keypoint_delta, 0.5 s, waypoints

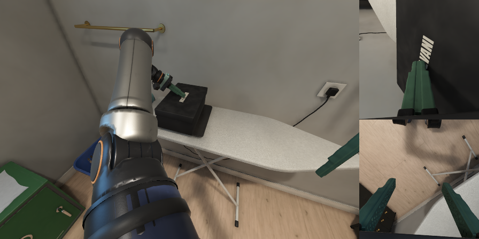R 263 209 76, 0 100 0, -42 0 91, 80. L 18 366 642, 78 62 0, -62 78 0, 0. Camera 1402, 0 64 77, 100 0 0

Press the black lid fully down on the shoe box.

R501501502499499499499499499 L501510501495506498501500498
